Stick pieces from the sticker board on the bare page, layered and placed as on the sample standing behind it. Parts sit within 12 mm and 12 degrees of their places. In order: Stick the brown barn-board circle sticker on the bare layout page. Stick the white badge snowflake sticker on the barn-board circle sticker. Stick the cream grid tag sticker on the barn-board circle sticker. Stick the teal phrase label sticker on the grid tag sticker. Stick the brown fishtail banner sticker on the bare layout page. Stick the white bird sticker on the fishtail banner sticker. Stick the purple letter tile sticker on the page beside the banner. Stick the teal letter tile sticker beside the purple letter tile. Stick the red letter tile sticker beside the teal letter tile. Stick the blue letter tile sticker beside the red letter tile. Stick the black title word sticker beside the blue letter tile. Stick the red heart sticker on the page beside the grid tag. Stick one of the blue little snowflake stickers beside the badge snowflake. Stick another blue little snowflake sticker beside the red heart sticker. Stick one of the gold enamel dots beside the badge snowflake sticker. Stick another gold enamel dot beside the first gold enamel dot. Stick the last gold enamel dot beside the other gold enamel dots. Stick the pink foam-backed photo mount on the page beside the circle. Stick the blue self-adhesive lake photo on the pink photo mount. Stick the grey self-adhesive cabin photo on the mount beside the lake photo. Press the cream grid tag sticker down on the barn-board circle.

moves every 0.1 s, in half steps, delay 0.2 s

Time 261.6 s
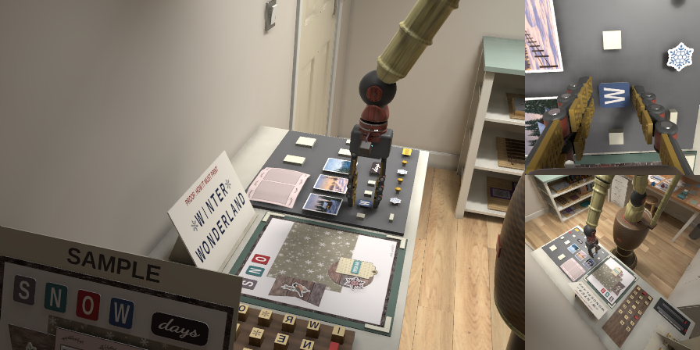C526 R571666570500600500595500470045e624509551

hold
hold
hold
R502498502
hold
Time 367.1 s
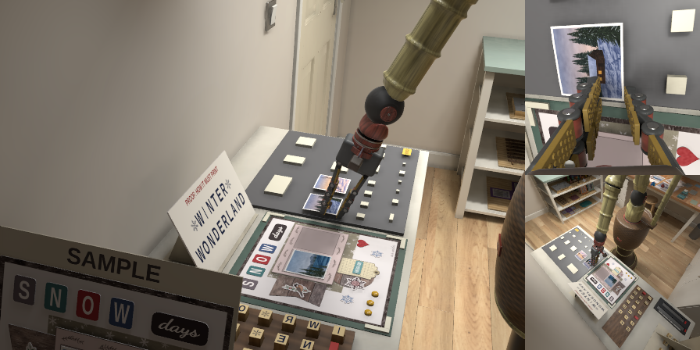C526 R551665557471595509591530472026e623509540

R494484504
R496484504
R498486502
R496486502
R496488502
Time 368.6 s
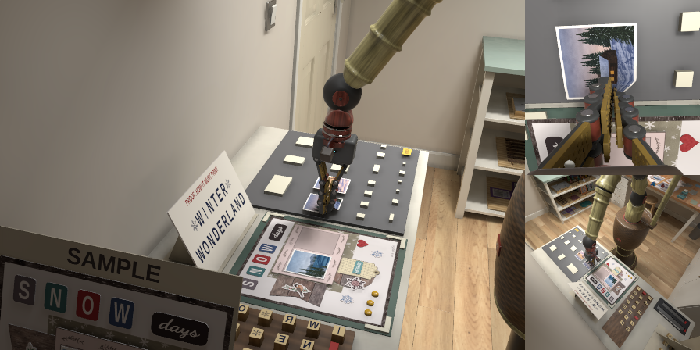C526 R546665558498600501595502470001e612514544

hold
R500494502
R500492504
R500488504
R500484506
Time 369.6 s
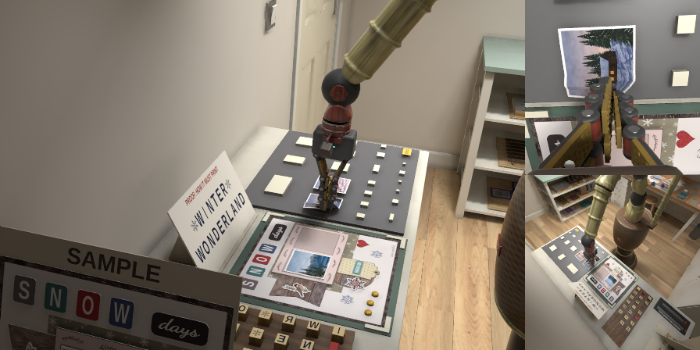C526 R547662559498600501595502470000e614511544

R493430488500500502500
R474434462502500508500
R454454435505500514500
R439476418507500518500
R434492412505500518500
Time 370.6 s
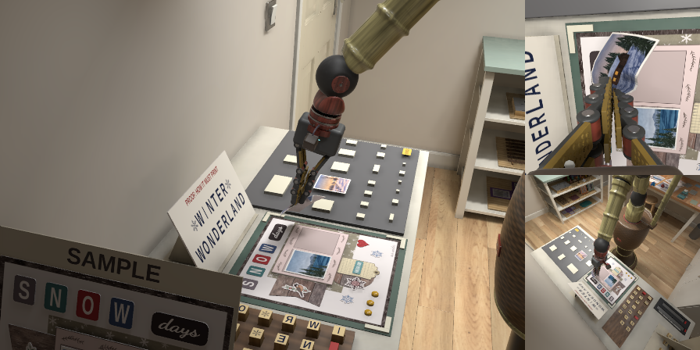C526 R526647531478597508593523471000e616507526

R529522484
R545516489
R548516491498500500500
R544516491493500488500
R538516492488500475500
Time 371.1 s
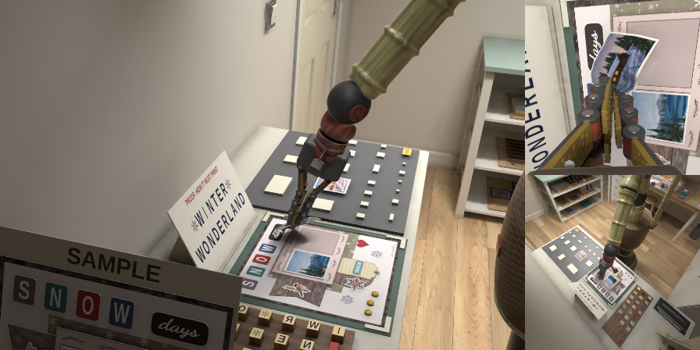C526 R529654524471595509591531472000e618508523

R534522492486500469500
R530528494484498469500
R526526494484498469500
R520520497484498471500
R514516497491500481500
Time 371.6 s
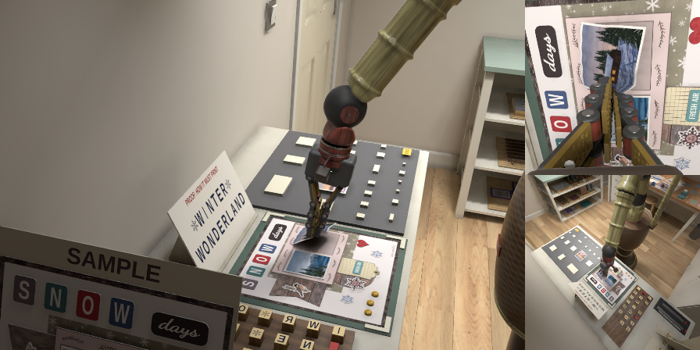C526 R538661522492600499595507471000e610512525

R512514497
R510510497
R508506500
R504504502
R502504502
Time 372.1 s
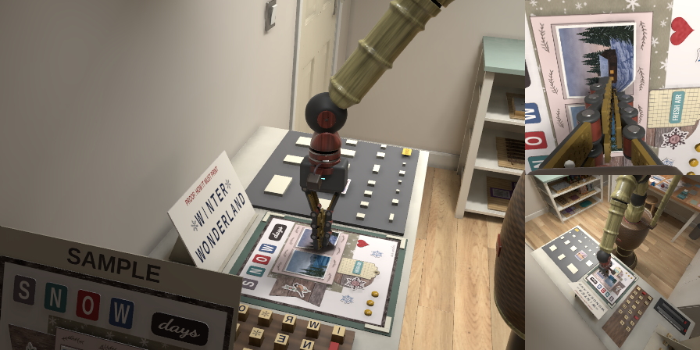C526 R541665521504600494595494471000e607516526

R502504502
R502502502
hold
hold
R502504500506500498510
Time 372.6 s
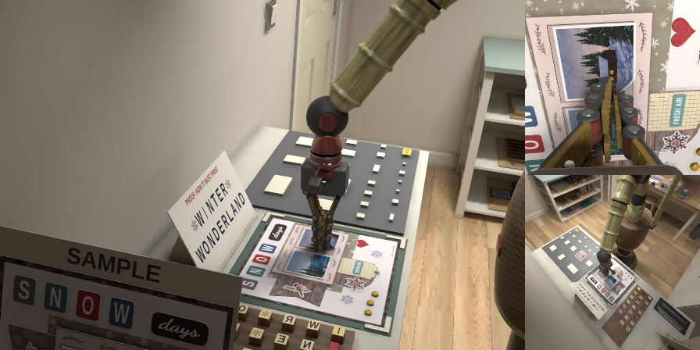C526 R541667521504600494595495471000e606517527

R502506500510500497506
R502508498
R504510500502500500512
R506508500
R510506499500500500516
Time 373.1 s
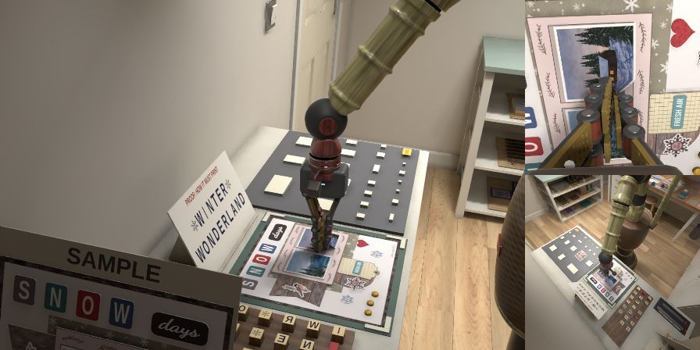C526 R541667521505600498595495471004e605518525

R512502499
R512502497500500500514
R512502499
R510502499500500500506
R512502499
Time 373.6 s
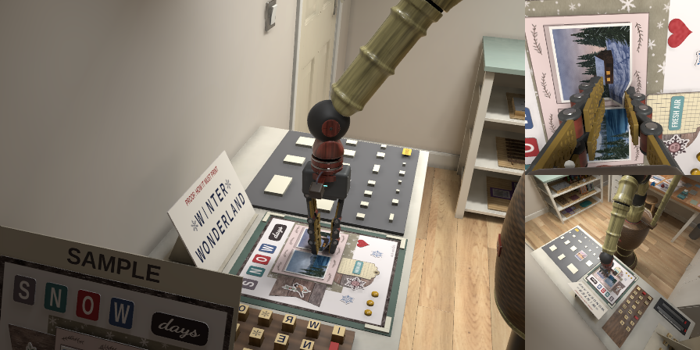C526 R542667520505600499595495471028e606517524

R512502499
R512500499
R512502499
hold
R508502500
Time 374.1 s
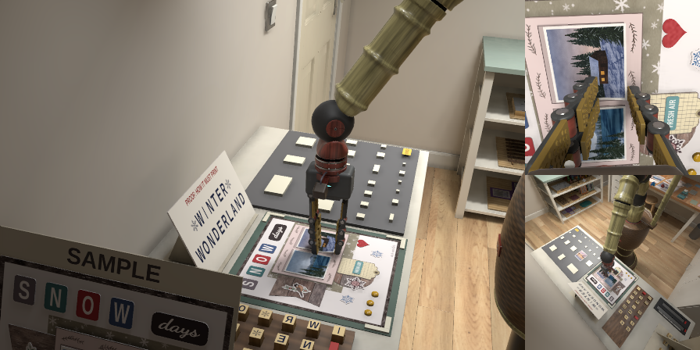C526 R544667520504600499596496471034e607516524

hold
Re480506497
hold
hold
R508504500502500508500
R510504499505500518500
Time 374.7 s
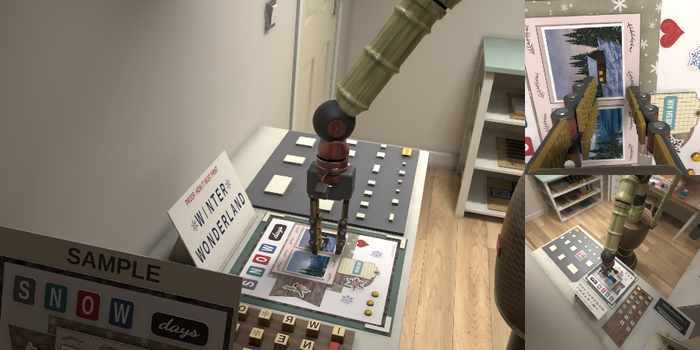C526 R544667520504600499595496471035e607516524

R510504499505500516500
hold
hold
hold
R510488495498500496500
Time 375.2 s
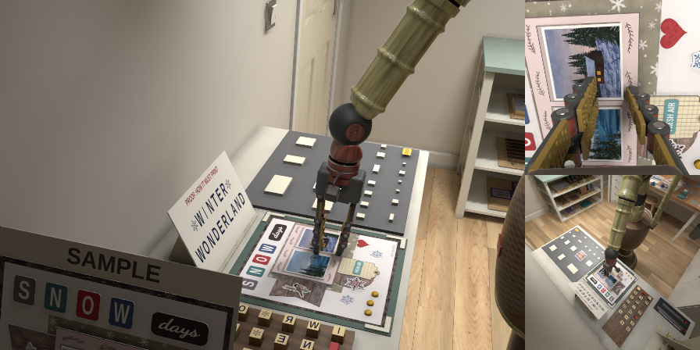C526 R545667519495600502595506471034e610514523

R521478485498500494500
R534480472498500496500
R548490461498500494500
R553498455498500494500
R549500457498500494500
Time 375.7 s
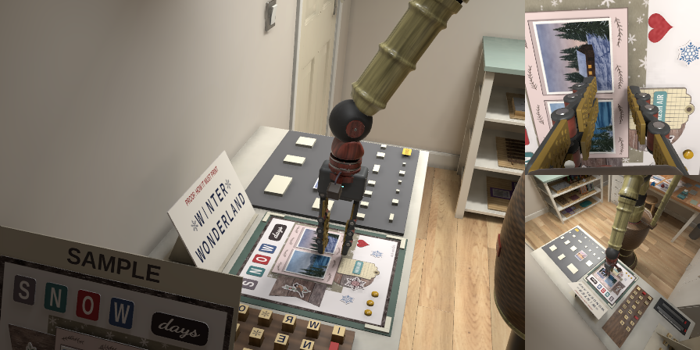C526 R549665515498600500596502471035e613511520

R538508468498500494500
R523514483498500492500
R510514493
R504508498
R504502500
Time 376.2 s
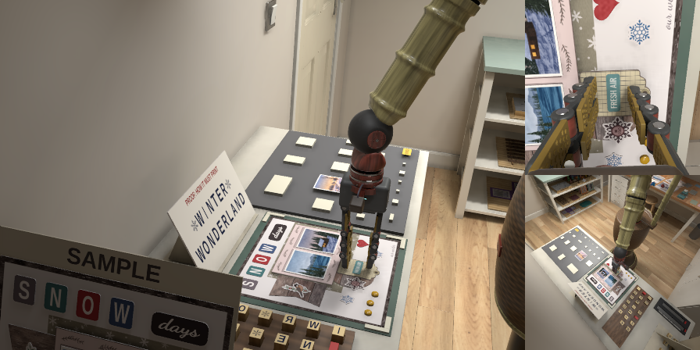C526 R559668507504600499596496471035e613511516

hold
hold
R504486500
R504466500500500500540
R500438498500500500540
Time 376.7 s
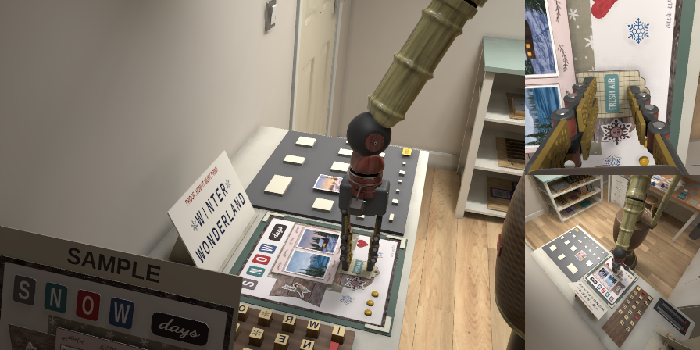C526 R559668507504600499595496471035e613511516

R496416496500500502540
R487404491500500502540
R481402483500500500540
R468406472500500500540
R460412464500500502540
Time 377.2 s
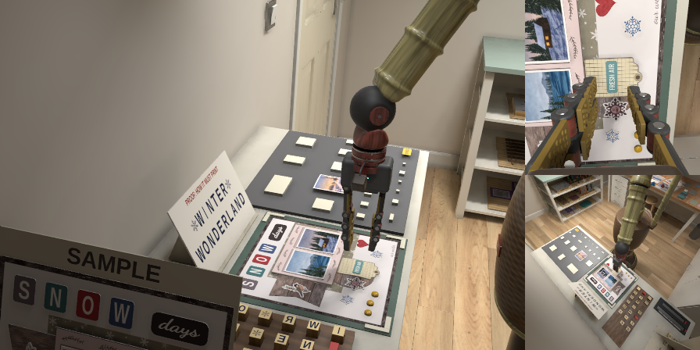C526 R557650505503600499596497471035e624500517

R455416459502500502540
R455418459500500502540
R457426461500500502540
R464434466500500502540
R474450476500500502540
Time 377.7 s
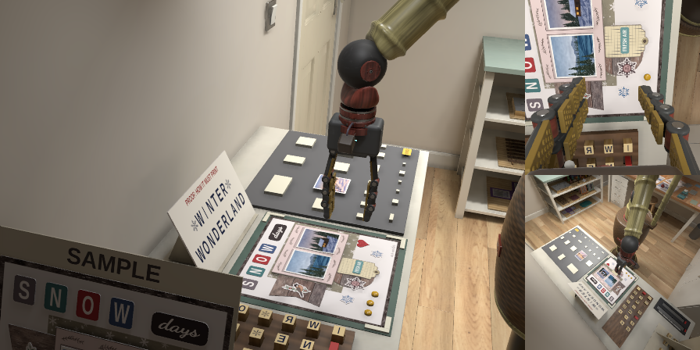C526 R546628494501600500596499471068e628495514

R485466483500500502540
R494482492500500500540
R498492500500500500533
hold
hold
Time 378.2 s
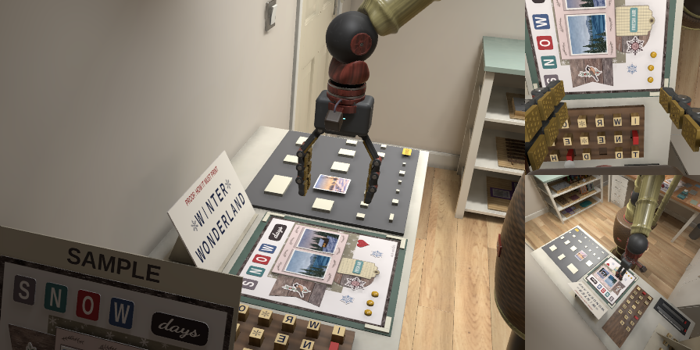C526 R541619489501600500596500471112e627495512

hold
hold
hold
hold
hold
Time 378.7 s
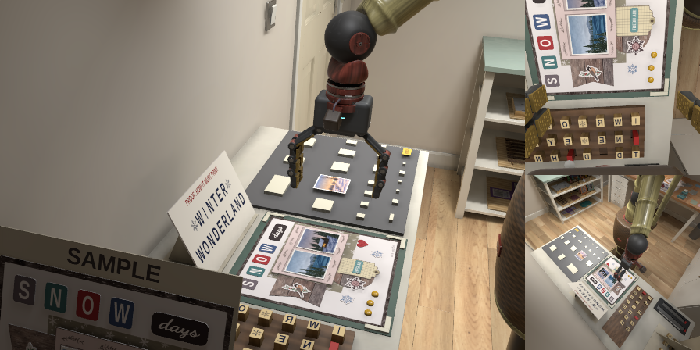C526 R540619489500600500596500471132e628495512

hold
hold
hold
hold
hold
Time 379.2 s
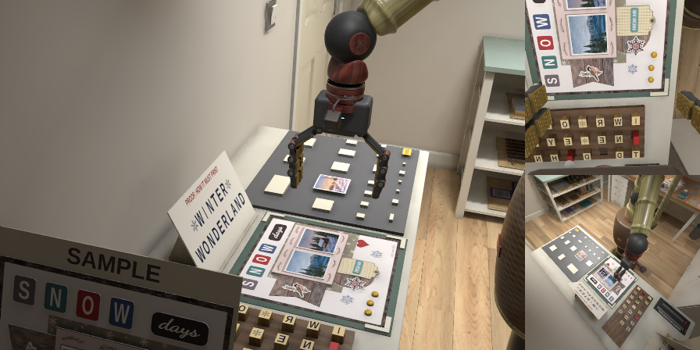C526 R540619490500600500596500471132e628495512

done
